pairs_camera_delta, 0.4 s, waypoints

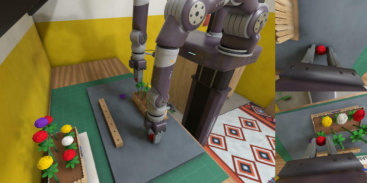R 2 -68 783, -1 83 56, 43 51 -75, 32. L 72 202 640, 0 82 57, 41 52 -75, 41. Base. Camera 564, 0 -82 -57

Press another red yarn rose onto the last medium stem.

R: rotation rx=+0.6 ry=+0.2 rz=+0.4 grip=-31 | L: position x=-2 y=+0 z=+0 rotation rx=+0.0 ry=+0.0 rz=-0.1 | base forward=+0 left=+0 turn_left=+0.0
